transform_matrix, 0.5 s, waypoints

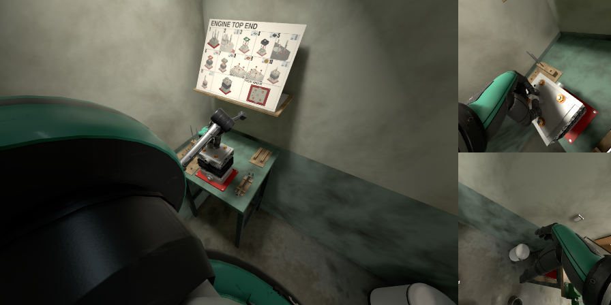R 378 -439 533, 0 0 -100, 100 0 0, 96, tips 15 -12 123, 21 106 124, 4 106 125, -13 107 122, -28 104 102. L 387 459 209, -1 1 -100, -19 -98 -1, 0, tips 18 -35 105, 19 -56 108, 7 -44 72, -10 -41 64, -21 -39 58. Base. Head 43 45. Camera 60 56 679, 52 48 -71, 68 -73 0
right matrix: 0.000 1.000 0.000 0.378 1.000 0.000 0.000 -0.439 0.000 0.000 -1.000 0.533; gripper: 0.096; thumb: 0.015 -0.012 0.123; index: 0.021 0.106 0.124; middle: 0.004 0.106 0.125; ring: -0.013 0.107 0.122; little: -0.028 0.104 0.102
left matrix: 0.982 -0.189 -0.007 0.387 -0.189 -0.982 0.007 0.459 -0.008 -0.006 -1.000 0.209; gripper: 0.000; thumb: 0.018 -0.035 0.105; index: 0.019 -0.056 0.108; middle: 0.007 -0.044 0.072; ring: -0.010 -0.041 0.064; little: -0.021 -0.039 0.058
base: 0.000 0.000 0.000
head: 0.751 0.784

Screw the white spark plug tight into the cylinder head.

right matrix: 0.000 1.000 0.000 0.378 1.000 0.000 0.001 -0.439 0.001 0.000 -1.000 0.533
left matrix: 0.770 -0.638 -0.003 0.389 -0.638 -0.770 0.004 0.460 -0.004 -0.001 -1.000 0.209; gripper: 0.001; thumb: 0.018 -0.039 0.104; index: 0.020 -0.049 0.105; middle: 0.007 -0.044 0.066; ring: -0.010 -0.041 0.059; little: -0.021 -0.040 0.054
